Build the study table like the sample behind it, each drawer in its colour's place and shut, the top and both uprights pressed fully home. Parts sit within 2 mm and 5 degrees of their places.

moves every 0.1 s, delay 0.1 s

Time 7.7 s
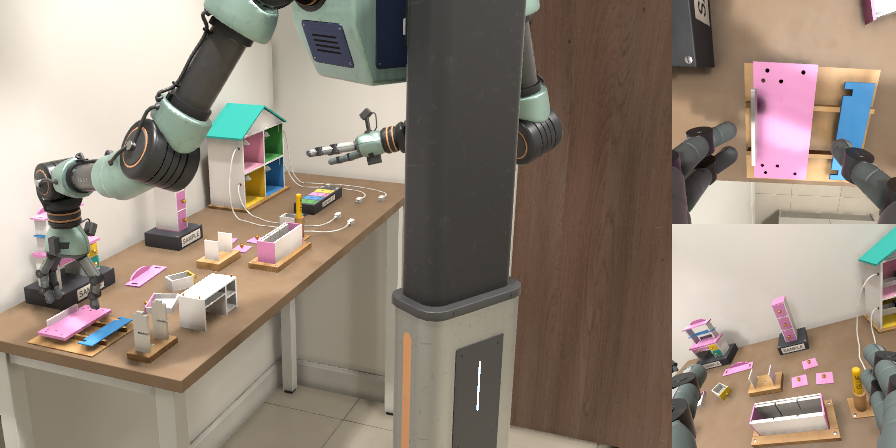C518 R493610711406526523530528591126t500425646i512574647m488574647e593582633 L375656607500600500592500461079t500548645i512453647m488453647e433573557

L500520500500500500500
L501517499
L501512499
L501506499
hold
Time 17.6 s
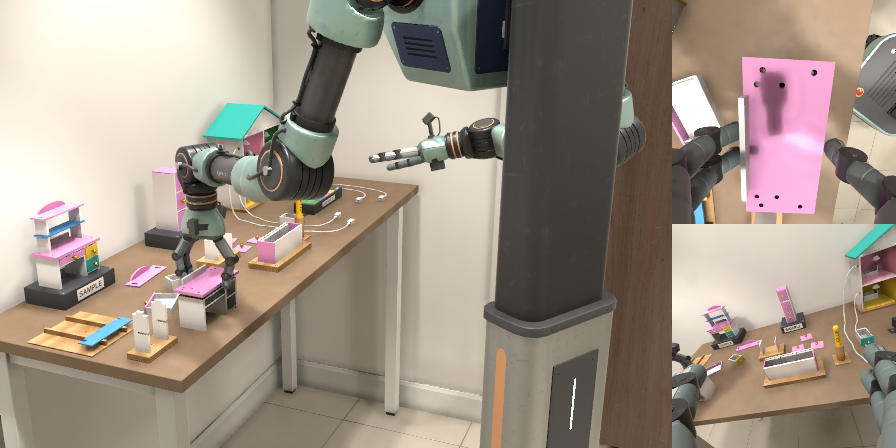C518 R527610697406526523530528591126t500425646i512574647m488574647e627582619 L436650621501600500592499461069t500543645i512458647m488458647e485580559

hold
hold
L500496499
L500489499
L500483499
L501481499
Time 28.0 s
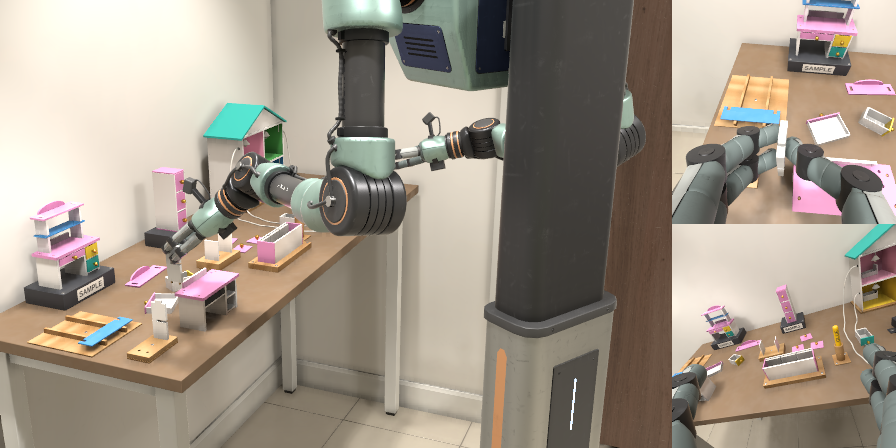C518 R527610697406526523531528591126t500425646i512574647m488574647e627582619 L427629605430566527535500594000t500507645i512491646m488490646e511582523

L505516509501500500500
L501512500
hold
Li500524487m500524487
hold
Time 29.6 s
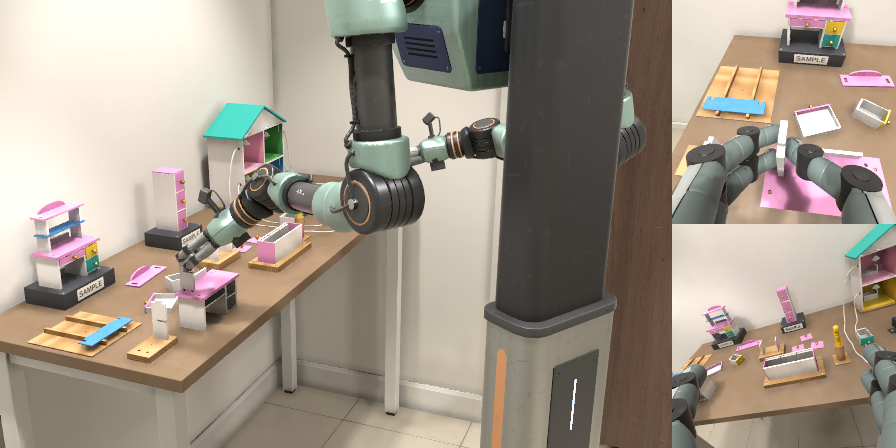C518 R527610697406526523530528591126t500425646i512574647m488574647e627582619 L430637611428565523533502594000t500507645i512491646m488490646e517584533

L500509499
L501511499t500473483
L501512498
hold
L500509498t500472482i500523488m500523488
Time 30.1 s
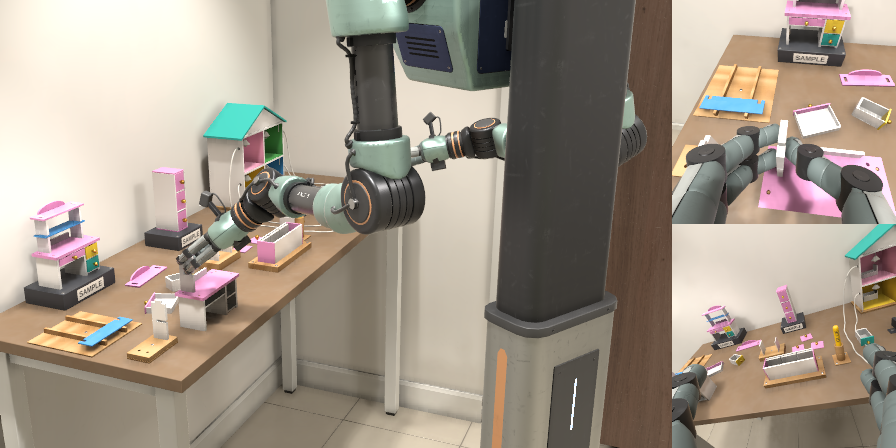C518 R528610697406526523530528591126t500425646i512574647m488574647e627582619 L430638611427564524533502594000t500507645i512491646m488490646e517584534

L500504498
L500500498
L500499498
hold
hold
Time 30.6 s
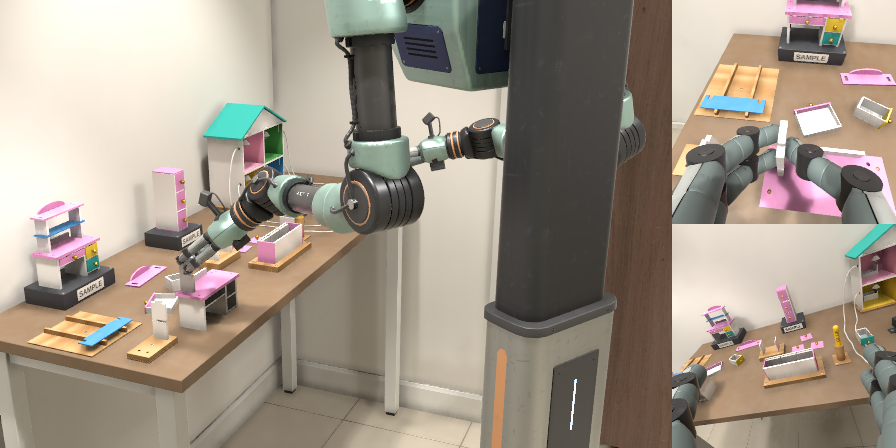C518 R527610697406526523530528591126t500425646i512574647m488574647e627582619 L430638611428565523533503594000t500507645i512491646m488490646e517584533

hold
Lt500485492i500512495m500512495
Lt500499500i500501500m500501500
Lt500501500i500499500m500499500
Lt500502500i500498500m500498500
Lt500503499i500497499m500497499
Lt500508500i500493500m500493500
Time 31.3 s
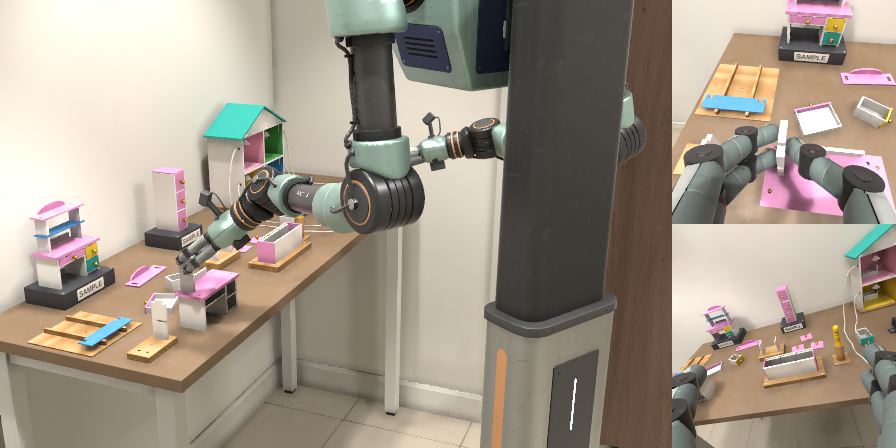C518 R527610697406526523530528591126t500425646i512574647m488574647e627582619 L431638611428566523533502594004t500509645i512489647m488488647e517584533

Lt500509500i500494500
Li500496500m500497500
Lt500503500
hold
L502494499
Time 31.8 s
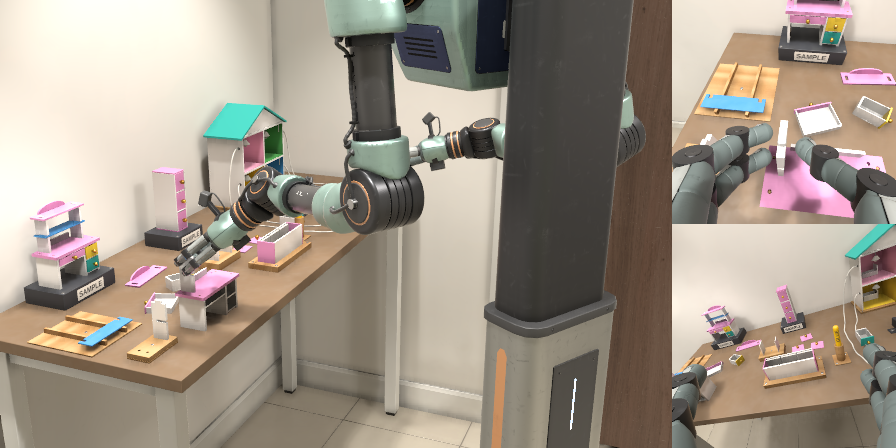C518 R527610697406526523530528591126t500425646i512574647m488574647e627582619 L430638611428566523533502594019t500519645i512483646m488482646e517584533

L506484498
L509477497
L510475496
L508480497
hold
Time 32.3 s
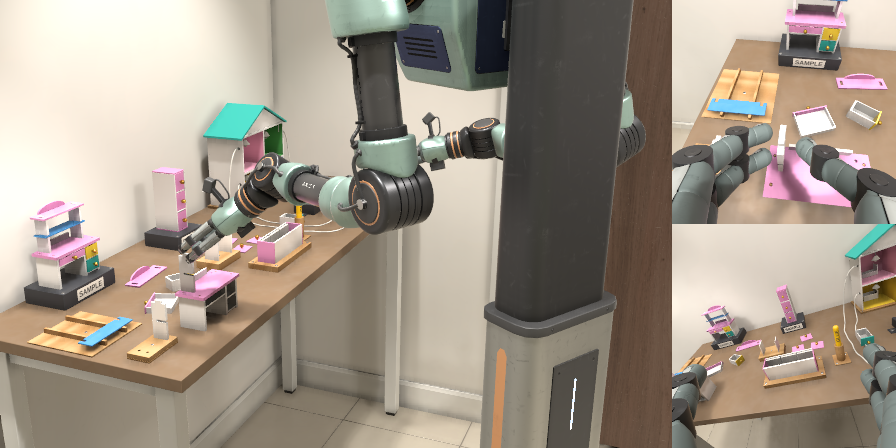C518 R527610697406526523530528591126t500425646i512574647m488574647e627582619 L433630610428566523533502594019t500519645i512482646m488483646e521583532

hold
hold
L500499499
L497495492501501497500t500502500i500499500m500498500
L492487481502503492500
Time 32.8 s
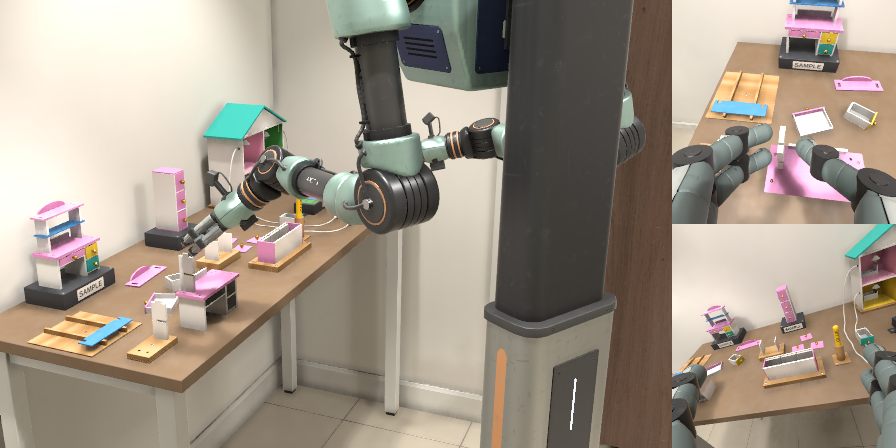C518 R527610697406526523530528591126t500425646i512574647m488574647e627582619 L434628610429566523533502594019t500519645i512482646m488483646e521583530

L486488470502504490500
L482498460501504493500i500499500
L482515460500503498500
L486531470500502504500
L492538480500501508500
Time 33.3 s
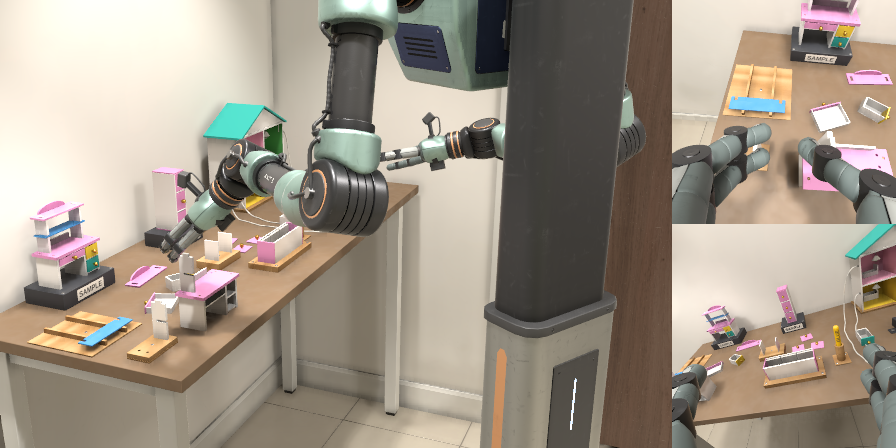C518 R527610696406526523530528591126t500425646i512574647m488574647e627582619 L427627595437572528538497592022t500520645i512481646m488481646e502576509

L497532488500500508500
L500519494500500505500
L501508497
hold
hold
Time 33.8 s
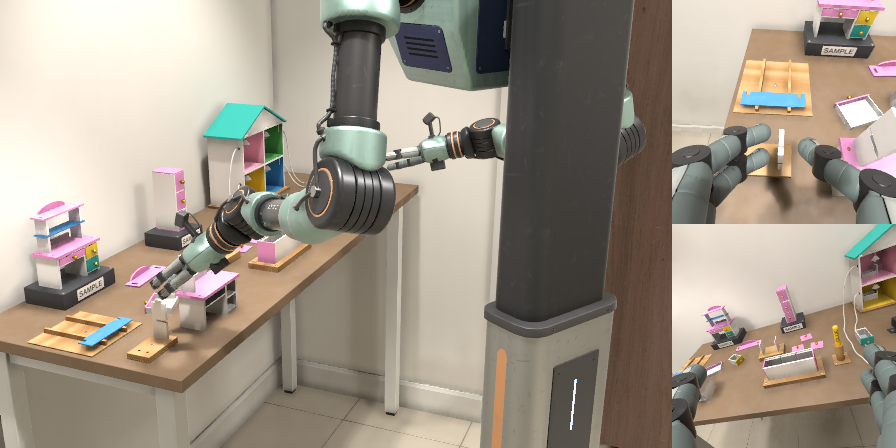C518 R528610697406526523530528591126t500425646i512574647m488574647e627582619 L424640589431566529539500592023t500520645i512481646m488481646e505576508

L500499499
L499504500
L496513502
L494519503
L493521503
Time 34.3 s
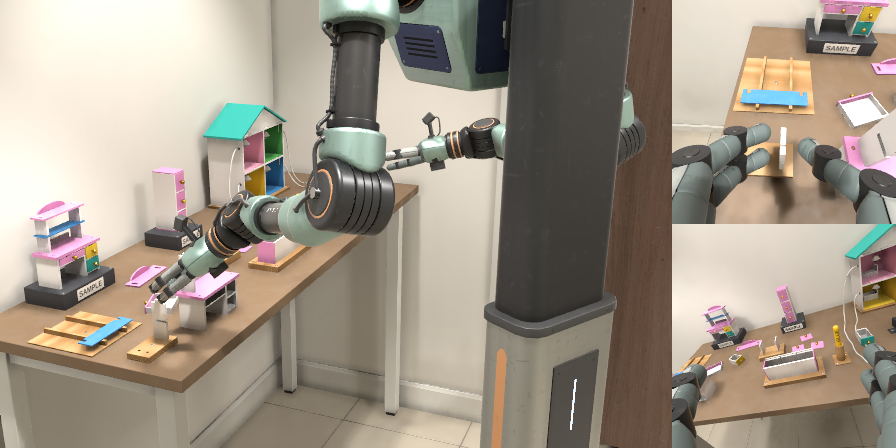C518 R527610697406526523530528591126t500425646i512574647m488574647e627582619 L424643589431566529539500592023t500520645i512481646m488481646e505577510

L494520502501501500500
L496515501
L498509500
hold
hold
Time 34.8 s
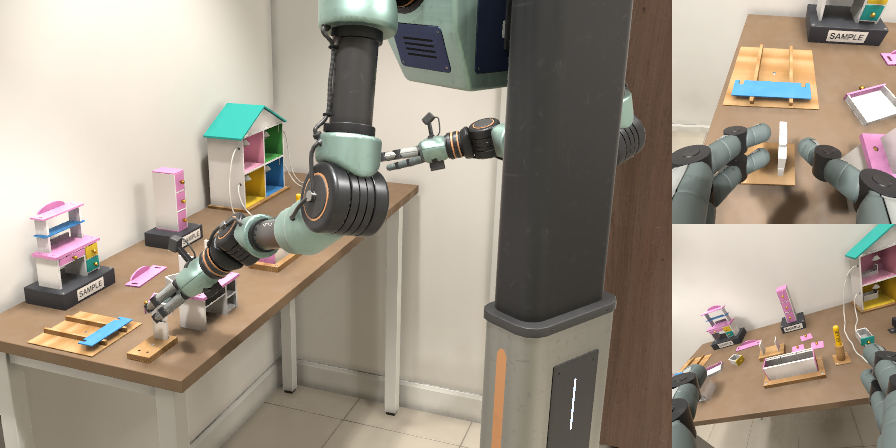C518 R527610697406526523530528591126t500425646i512574647m488574647e627582619 L420652591431566530540500592023t500520645i512481646m488481646e503579515

hold
Lt500496500i500505500m500504500
hold
Lm500504500
Lt500496500i500505500m500504500
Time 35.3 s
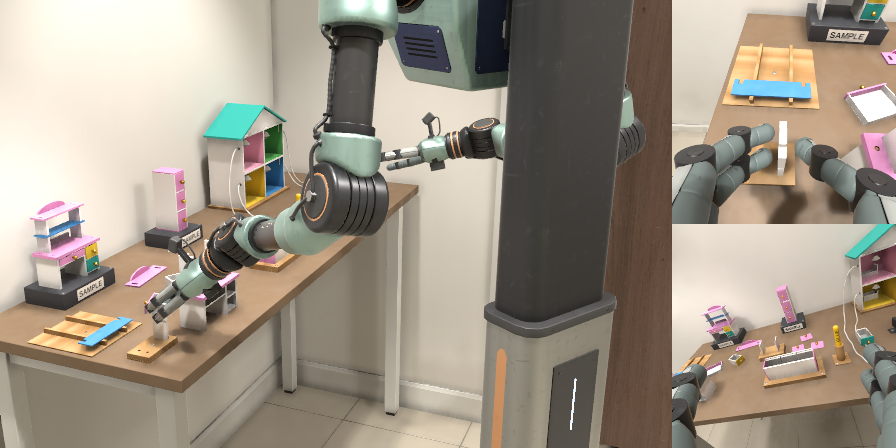C518 R527610697406526523530528591126t500425646i512574647m488574647e627582619 L421652591431566530540500592016t500517645i512485646m488484646e503579515

Lt500496500i500505500m500504500
Li500505500m500504500
Lt500496500i500505500m500504500
Lt500496500i500505500m500504500
Lt500496500i500505500m500504500
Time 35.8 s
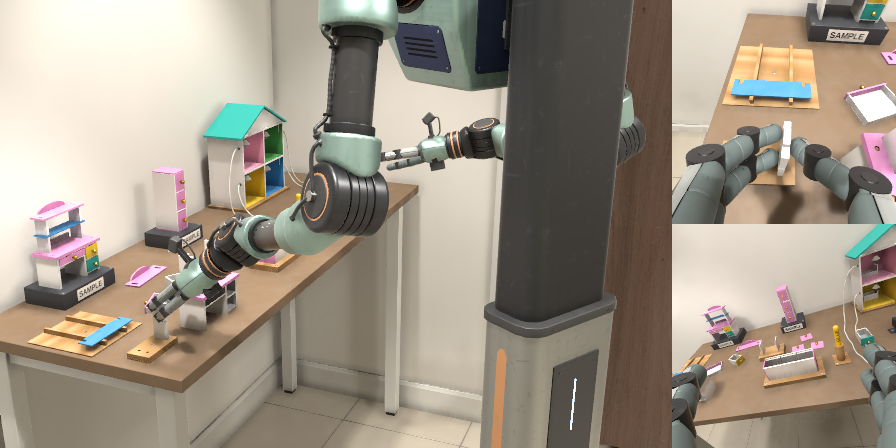C518 R527610697406526523530528591126t500425646i512574647m488574647e627582619 L421652591431566530540500592005t500512645i512491647m488489646e503579515

Lt500501500i500501500m500505500
Lt500494497i500505497m500504498
Lt500482491i500514493m500512494
Lt500472484i500521489m500519490
Lt500471482i500522487m500521488
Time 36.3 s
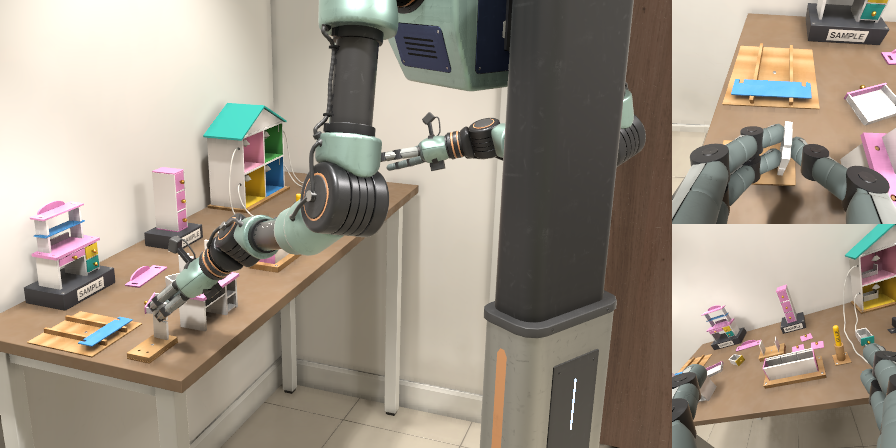C518 R527610697406526523530528591126t500425646i512574647m488574647e627582619 L421652591431566530540500592001t500510645i512493646m488492646e503579515

Li500523487m500522488
Lt500473483
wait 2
L500489499
L500478499500500499500
L500466499499500497500
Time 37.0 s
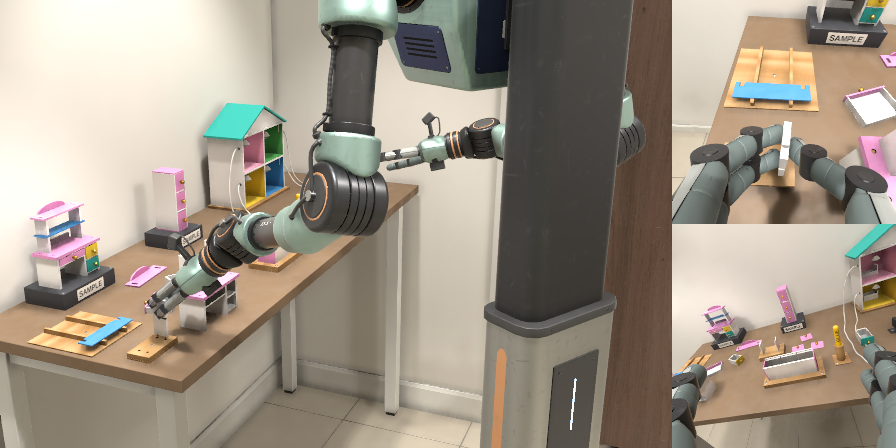C518 R527610697406526523530528591126t500425646i512574647m488574647e627582619 L420650591431566530540500592000t500509644i512493646m488492646e503579515

L500458499499500495500
L500451499499500494500
L500449500499501494500
L500448500498501494500
L499447500498501494500
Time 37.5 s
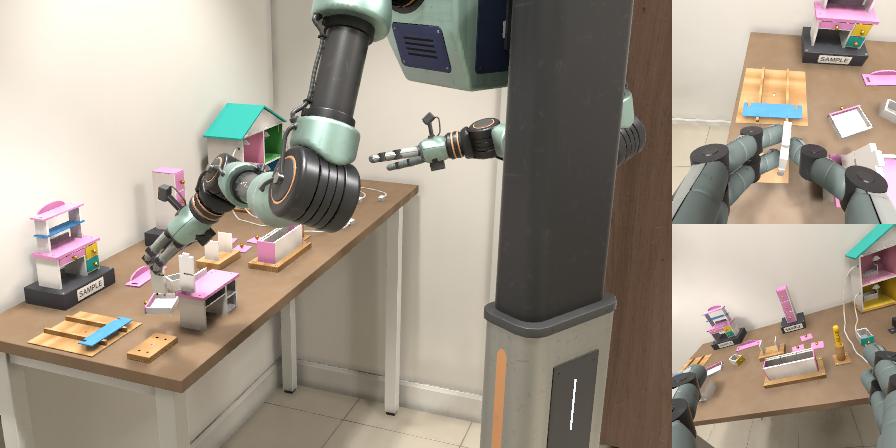C518 R527610697406526523530528591126t500425646i512574647m488574647e627582619 L420624591439573529540498591000t500509644i512493646m488492646e489570502

L499447500498500493500
L500449499498500493500
L501455499499500494500
L501464500499500496500
L500479500
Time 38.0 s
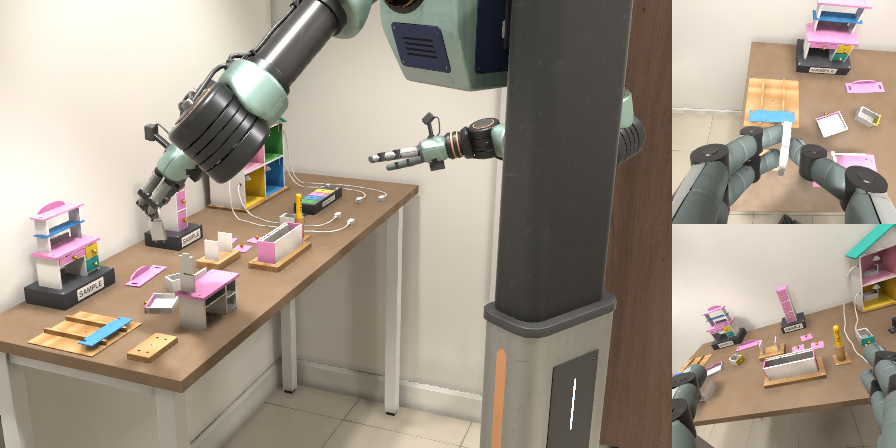C518 R527610697406526523530528591126t500425646i512574647m488574647e627582619 L420602591447580527541496591000t500509644i512493646m488492646e465552497

L501492500500500499500
L501497499
hold
hold
B501499500
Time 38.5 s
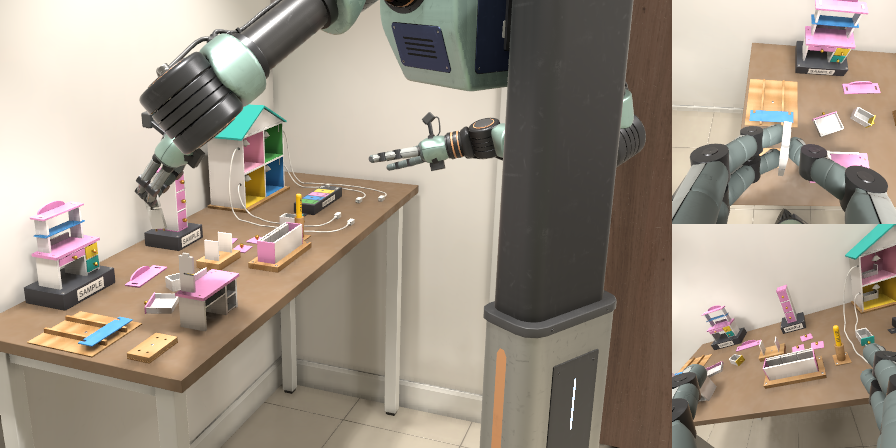C518 R527610697406526523530528591126t500425646i512574647m488574647e627582619 L420599591448581527540496591000t500509644i512493646m488492646e457543496

B506494500
B516483500
L502499502 B528472500
B536463500
B540459499
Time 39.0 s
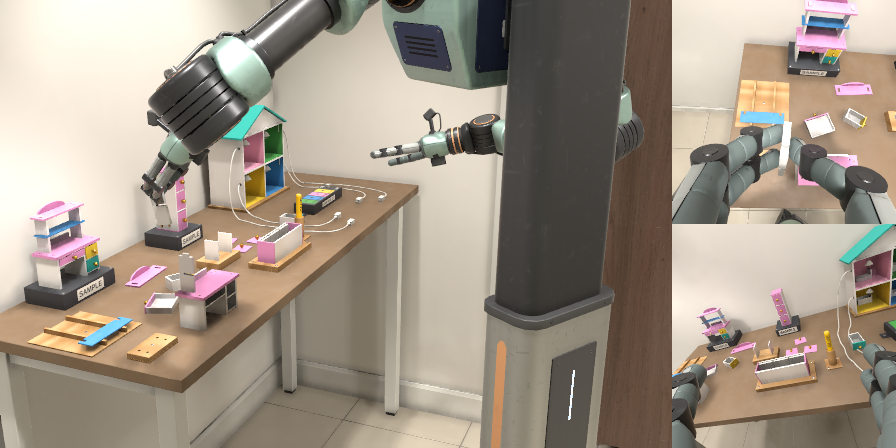C518 R529609706406526524531527591126t500425646i512574647m488574647e629582627 L422599599448581527541495591000t500509644i512493646m488492646e459543504

B539460499
B533467500
B523477500
B510490500
hold
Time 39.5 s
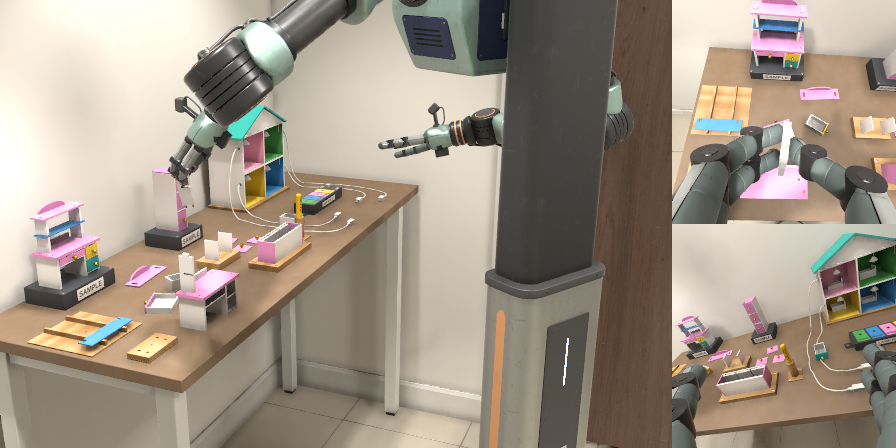C518 R535611733406526523530529591126t500425646i512574647m488574647e634582652 L427599628448581526541497591000t500509644i512493646m488492646e463543530

hold
hold
hold
hold
hold
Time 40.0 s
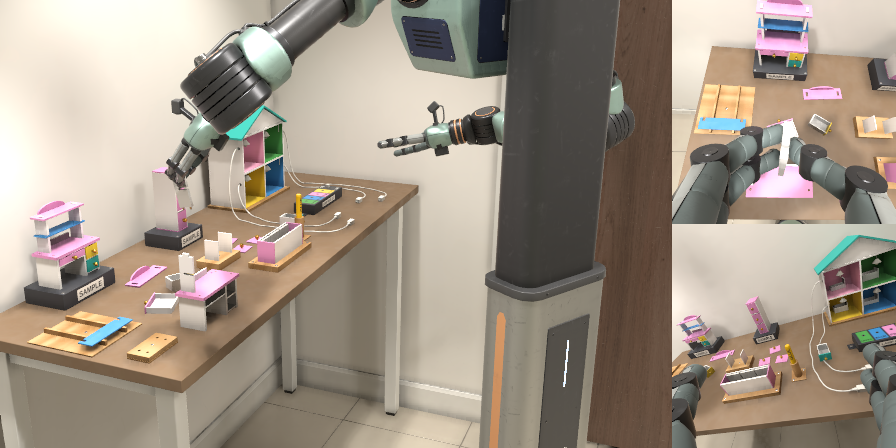C518 R534610730406526524531528591126t500425646i512574647m488574647e634582652 L427599624448581527541496591000t500509644i512493646m488492646e463543530

hold
hold
hold
hold
L509499505500499502500
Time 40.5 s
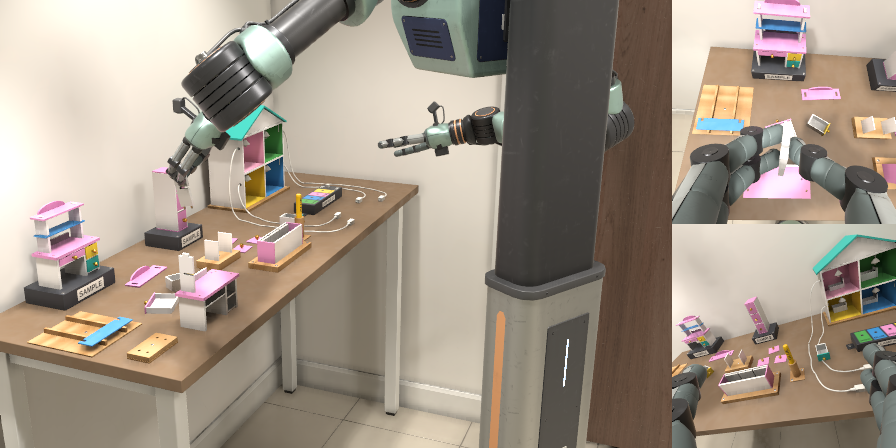C518 R534610730406526523531528591126t500425646i512574647m488574647e634582653 L427599625448581527541496591000t500509644i512493646m488492646e463543530

L518500512501498503500
L524500515501498504500
L521509511501498505500
L516523508501497506500
L513533506502496506500
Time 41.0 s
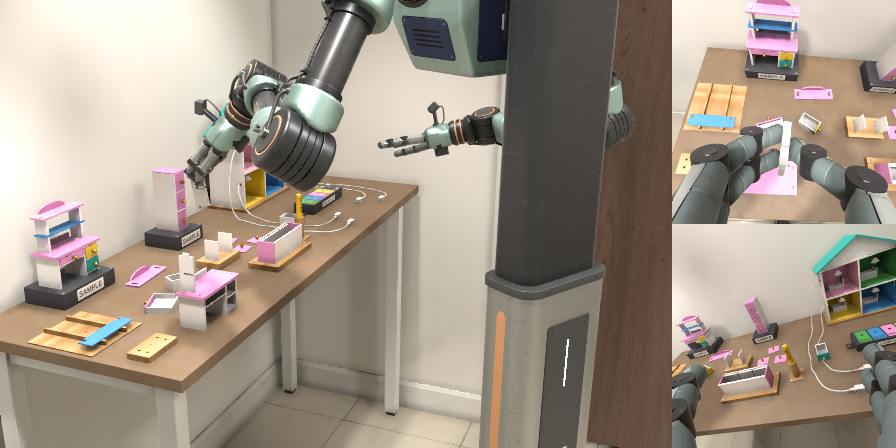C518 R534610731406526523531528591126t500425646i512574647m488574647e634582653 L435602630442577526538497592000t500509644i512493646m488492646e485567538

L511540506502496507500
L509548504502496508500
L508550503502497508500
L507544503502498507500
L505536501
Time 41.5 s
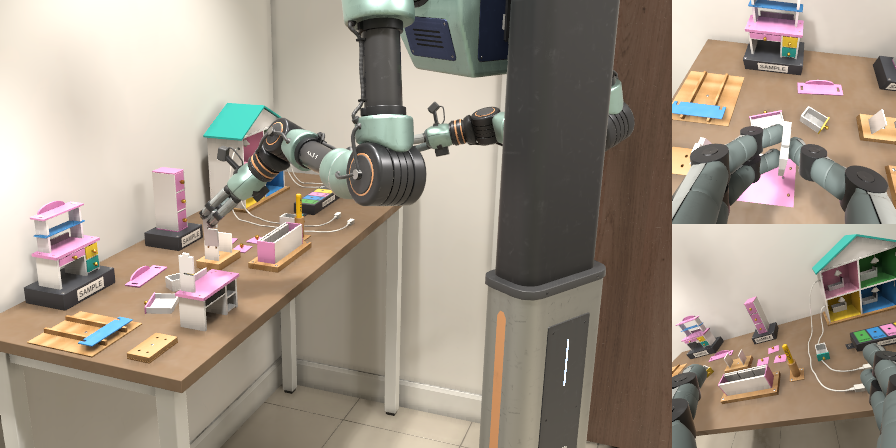C518 R534610731406526523531528591126t500425646i512574647m488574647e634582653 L439624633431568524532499595000t500509644i512493646m488492646e519580550

L503529500501499501500
L501516499
hold
hold
hold
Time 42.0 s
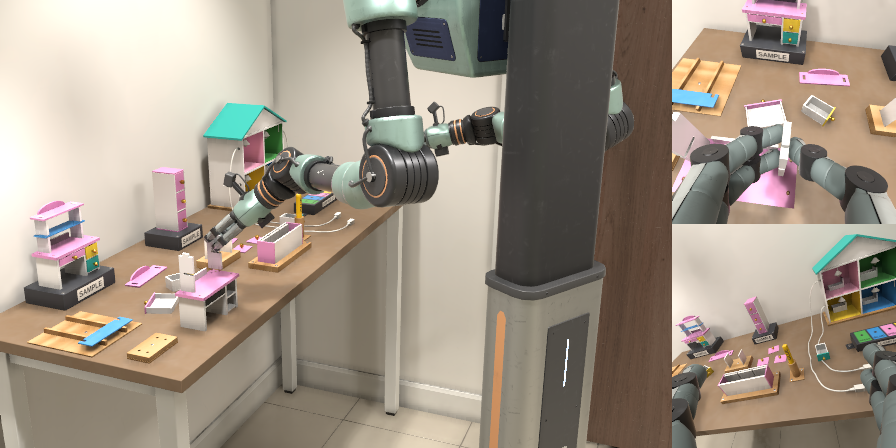C518 R534610731406526523531528591126t500425646i512574647m488574647e634582653 L440635633430567524531498595000t500509644i512493646m488492646e525581554

hold
L500499499
L499499499
hold
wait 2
L501500500500500501500
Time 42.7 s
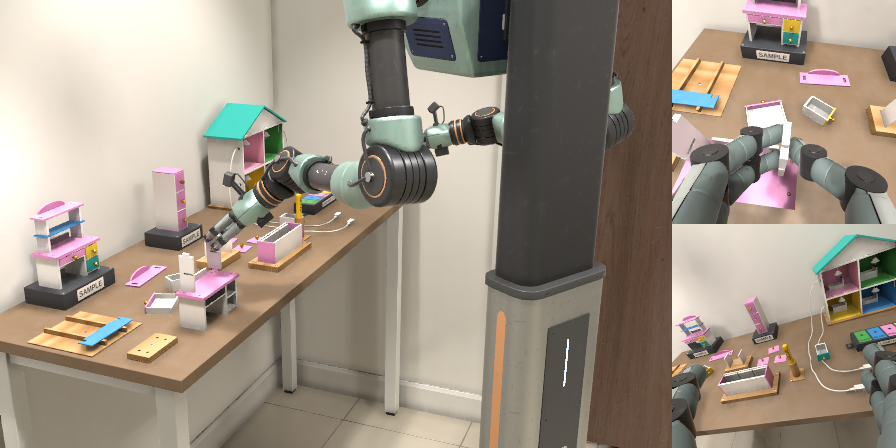C518 R534610731406526523531528591126t500425646i512574647m488574647e634582653 L440635633430567524531498595000t500509644i512493646m488492646e524581554

L501501500
L501502500
L500502500
L500503499
L500503499t500474484i500523488m500523487
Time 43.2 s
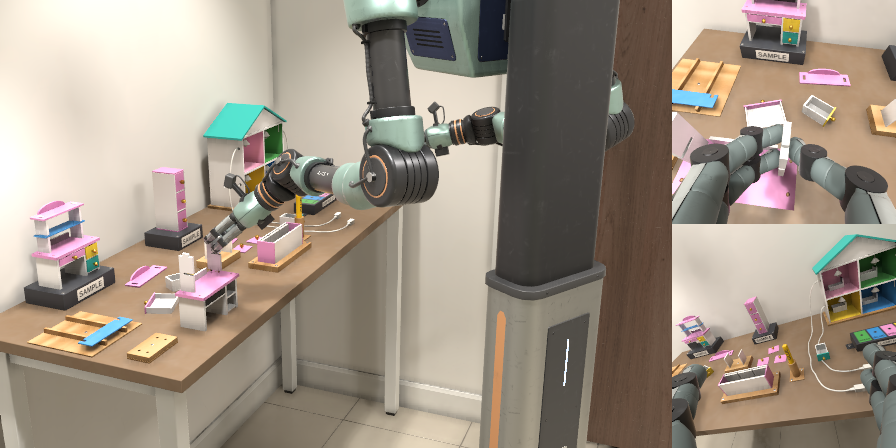C518 R534610731406526523531528591126t500425646i512574647m488574647e634582653 L440636634429566524531499595000t500509644i512493646m488492646e525581554

L501502499
L501501499
hold
hold
L500504499
L500508499
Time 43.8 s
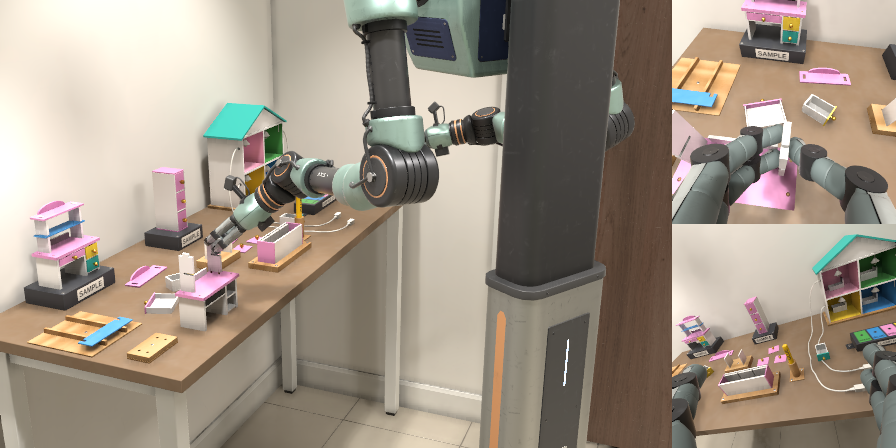C518 R534610731406526523531528591126t500425646i512574647m488574647e634582653 L440636633429566524531499595000t500509644i512493646m488492646e525581555

L501512498500500500500
L501513498
hold
L500509498t500473483m500521488
L500504498
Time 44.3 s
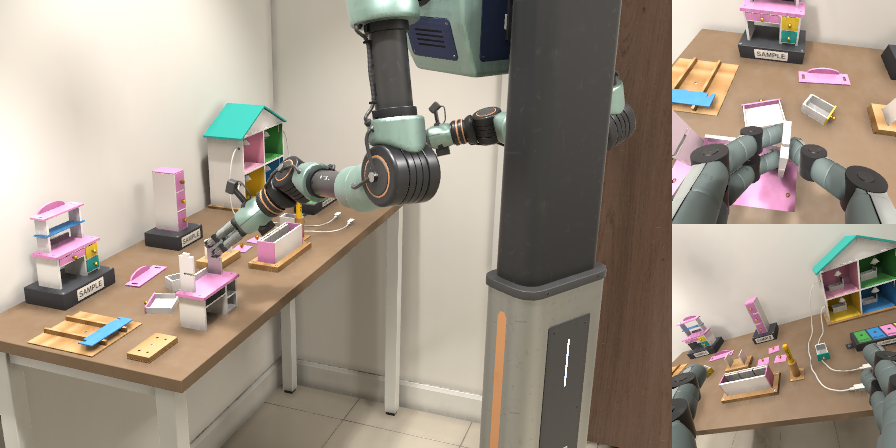C518 R535610731406526523530528591126t500425646i512574647m488574647e634582653 L440638634428565525532498595000t500509644i512493646m488492646e525581555

L500500497
L500499498
hold
hold
hold
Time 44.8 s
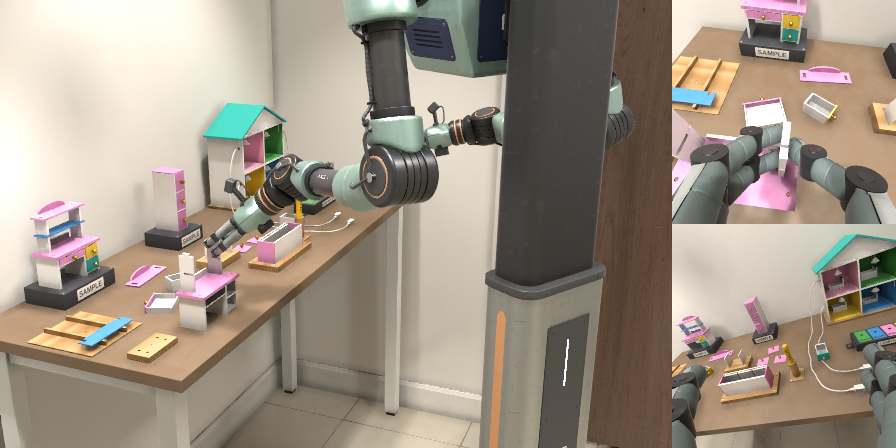C518 R534610731406526523531528591126t500425646i512574647m488574647e634582653 L440638634429566524531499595000t500509644i512493646m488492645e525581555

Lt500486493i500512494m500511495
Lt500501500i500501500m500501500
Lt500501500i500499500m500499500
Lt500502500i500497500m500498500
Lt500503500i500496500m500496500
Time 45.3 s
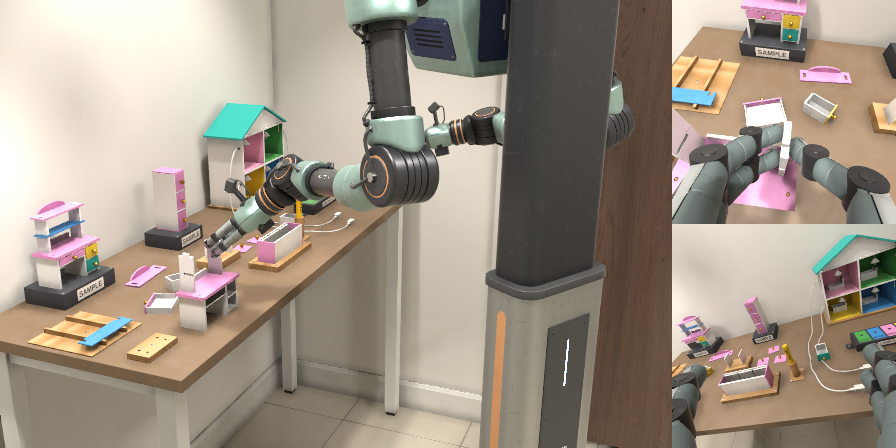C518 R534610731406526523531528591126t500425646i512574647m488574647e634582653 L440638633429566524531499595003t500511645i512492647m488490646e525581555

Lt500506500i500491500m500494500
Lt500507500m500494500
Lt500504501
Lm500498501
hold
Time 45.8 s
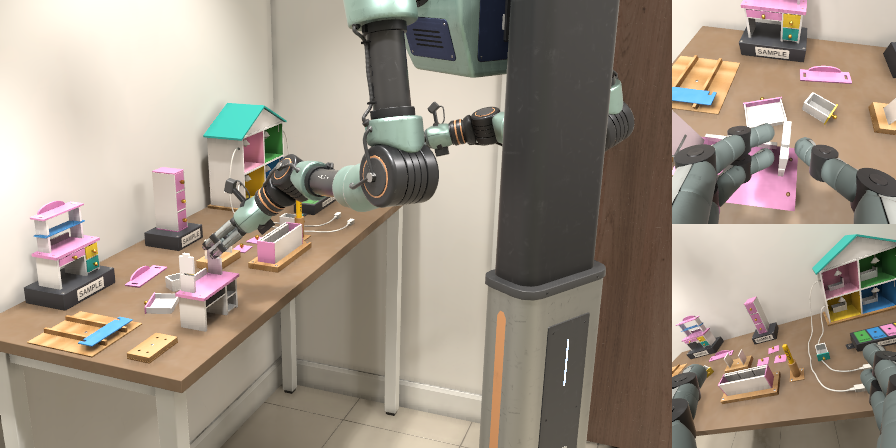C518 R534610731406526523531528591126t500425646i512574647m488574647e634582653 L440638633429566524531499595018t500518645i512483647m488483646e525581555

L503493498
L506484497
L509477496
L510475496
L508480497
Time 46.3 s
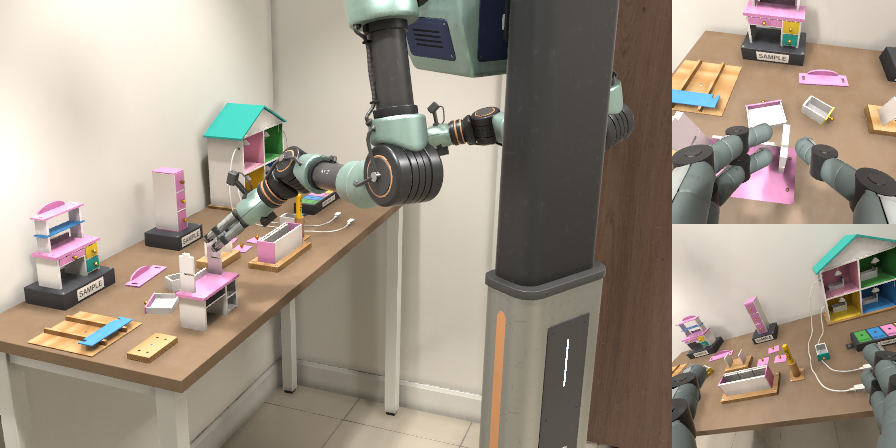C518 R534610731406526523531528591126t500425646i512574647m488574647e634582653 L442633633429566524531499595019t500518645i512482647m488483647e527580553

L504490498
hold
hold
hold
hold
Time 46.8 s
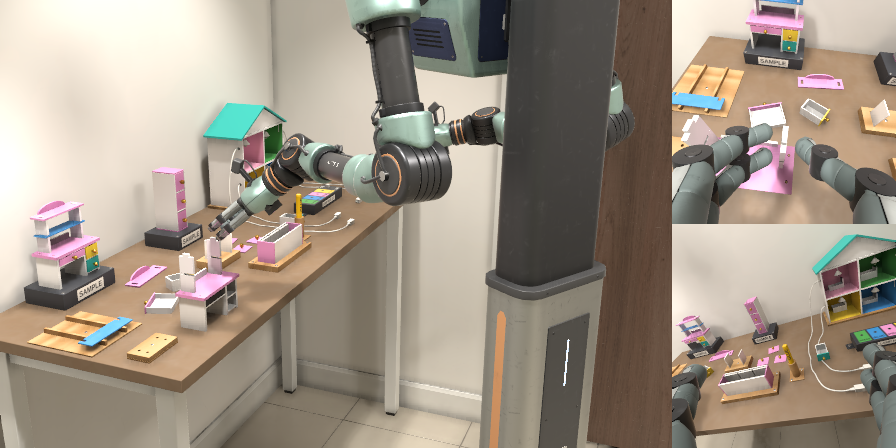C518 R534610731406526523531528591126t500425646i512574647m488574647e634582653 L444628632429566524531499595019t500518645i512482647m488483647e529579552

L498495498496503499500t500504500i500496500m500496500
L495491496491507498500t500513500i500488500m500487500
L492488494488510496500
L491488493487512495500
L490487492486513496500
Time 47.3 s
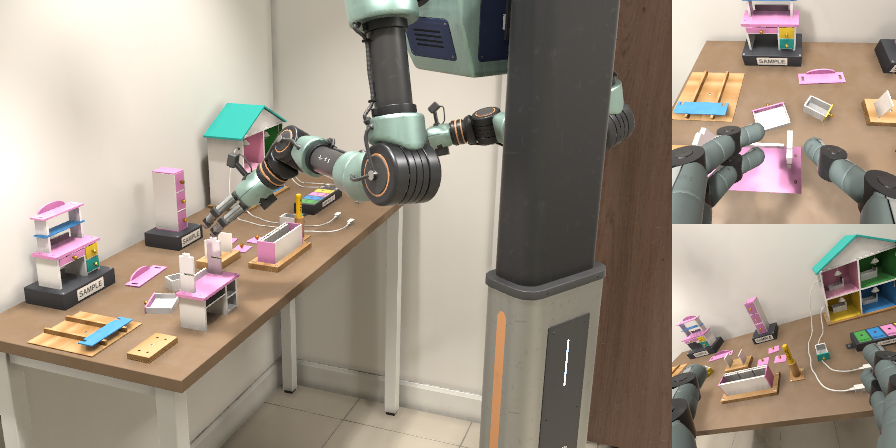C518 R534610731406526523531528591126t500425646i512574647m488574647e634582653 L442625631433570523539508592037t500528646i512474647m488474647e523579550

L489488492486513497500
L487490490487513497500
L485491489487514498500
L482494487487514500500
L480496485487514501500
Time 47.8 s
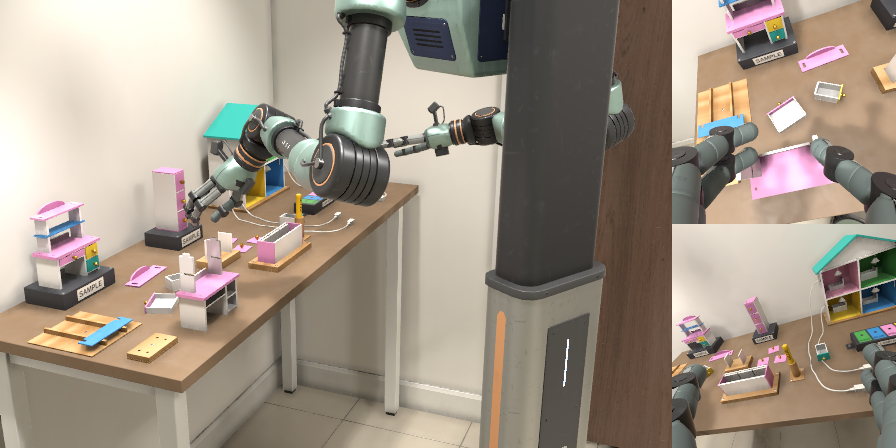C518 R534610731406526523531528591126t500425646i512574647m488574647e634582653 L436620627442579520560526575044t500531646i512470647m488470647e503576543

L478498484487515502500
L478498483487515502500
L478499483488515503500
L478499483488515503500
L477499484488515503500
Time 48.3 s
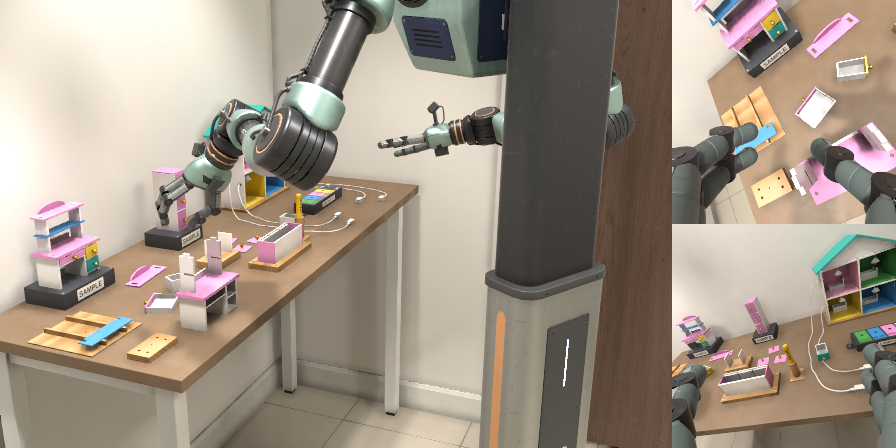C518 R534610731406526523531528591126t500425646i512574647m488574647e634582653 L424619619444581516576543549044t500531646i512470647m488470647e484565535

L478499484488514502500
L478499484488514502500
L478499483488514503500
L478498484488515503500
L478498484488515502500
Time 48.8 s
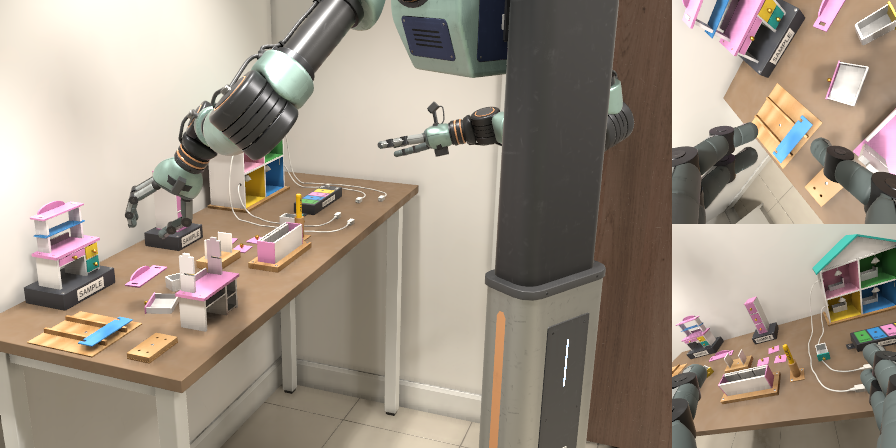C518 R534610731406526523531528591126t500425646i512574647m488574647e634582653 L412619611444582513582554517044t500531646i512470647m488470647e471552531

L478499483488515502500
L478499483488515502500
L478498484488515502500
L478498484488515502500
L481499486489513501500
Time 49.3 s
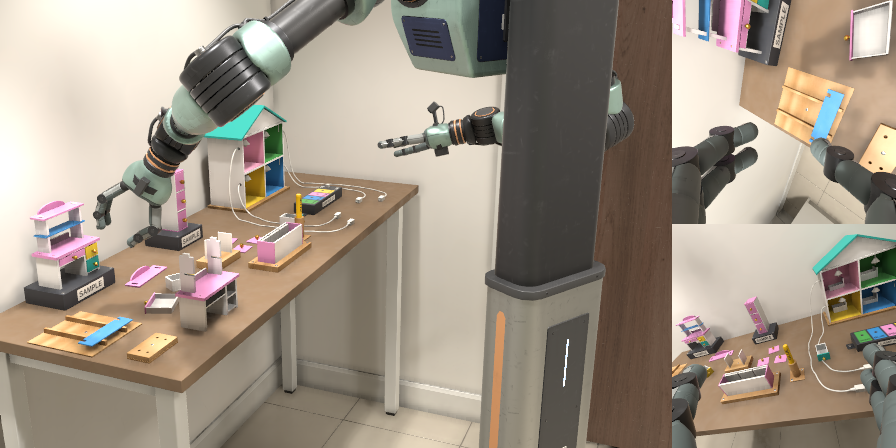C518 R534610731406526523531528591126t500425646i512574647m488574647e634582653 L399619603444582511580557483044t500531646i512470647m488470647e462540529

L485499489491510501500
L492498494495506501500
hold
hold
L502499499
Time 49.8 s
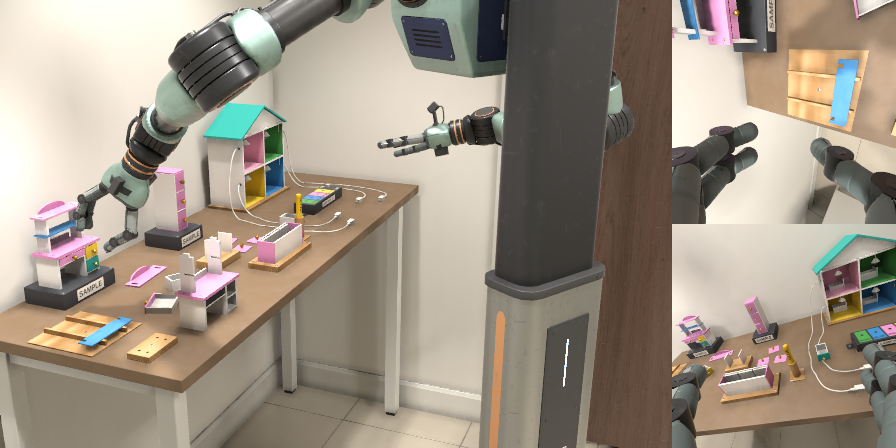C518 R534610731406526523531528591126t500425646i512574647m488574647e634582653 L392619598444582509575555463044t500531646i512470647m488470647e460536530

hold
hold
R501504500e500505500 L501503500e500505500
R501512500e500513500 L501511500e500513500
R501520500e499520500 L501520500e501523500
